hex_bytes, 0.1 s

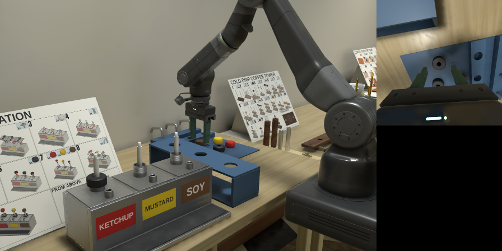R 45 434 1359, 0 100 -1, -64 0 77, 60. Base. Camera 503, 0 28 96, 100 -1 0

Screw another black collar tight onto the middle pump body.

8047F980D80080080074B800800800
